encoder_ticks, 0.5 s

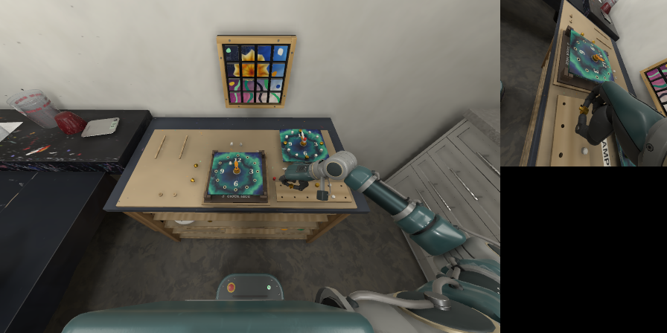R joints 23 58 -39 112 74 -57 -30, 450 -165 871, 3 -2 -100, 43 90 0, 5, tips 18 33 106, 18 60 108, 6 45 63, -10 43 56, -22 42 51. Torso joints 742. Base. Head 0 54. Camera 126 -5 1454, 59 0 -81, 0 -100 0
2313,2710,1604,3326,2893,1399,1701,5,18,33,106,18,60,108,6,45,63,-10,43,56,-22,42,51,742,0,0,2048,2047,2661

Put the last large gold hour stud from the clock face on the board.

2253,2721,1609,3451,2570,1451,1852,0,18,39,103,19,52,105,6,45,63,-11,43,56,-21,41,52,742,0,0,2048,2048,2662
